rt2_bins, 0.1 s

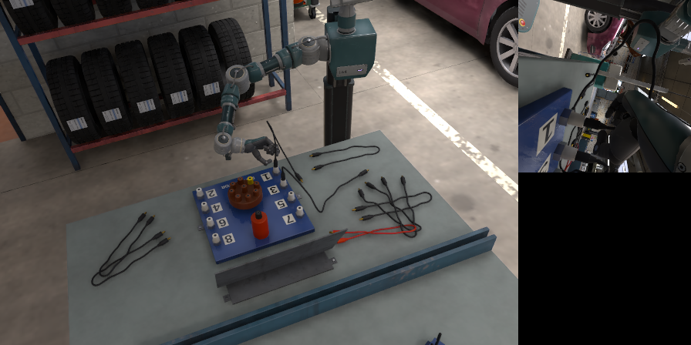R 507 -359 78, 59 70 -40, -73 68 11, 14, tips 17 27 106, 17 67 108, 6 45 78, -10 40 66, -22 39 60. Base. Camera 1875 -371 1283, -73 -3 -68, 4 99 -9

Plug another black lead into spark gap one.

0 131 135 144 128 128 128 218 128 128 128 128 128 128 128 127 127 128 128 128 128 128 128 128 128 128
